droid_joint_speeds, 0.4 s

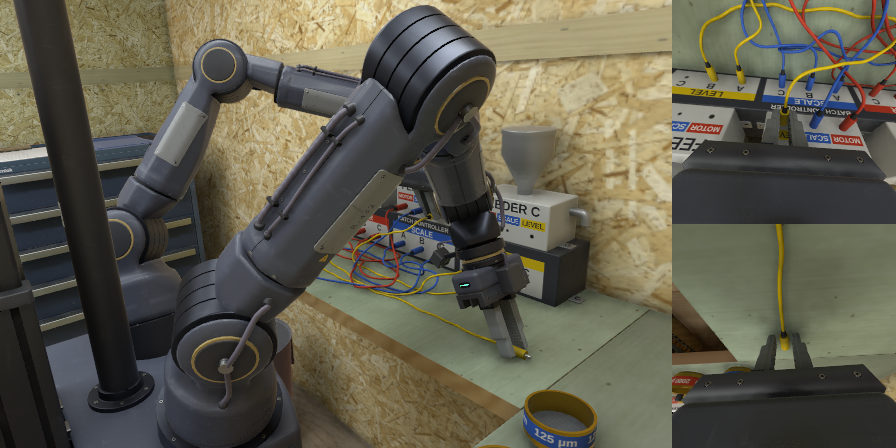R joints 25 29 31 109 -66 70 129, 432 -330 795, 1 -42 -91, 100 4 -1, 22. L joints -36 45 -2 72 -34 56 48, 582 -41 905, 42 0 -91, -2 100 -1, 11. Torso joints 369. Base. Camera -126 -678 1180, 56 77 -30, 80 -60 -5

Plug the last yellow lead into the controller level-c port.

[0.00, -0.01, 0.00, 0.01, -0.01, 0.00, 0.01, 1.00, -0.01, 0.00, -0.01, 0.01, -0.01, 0.01, 0.01, 0.80, 0.000, 0.001, 0.000, 0.000]
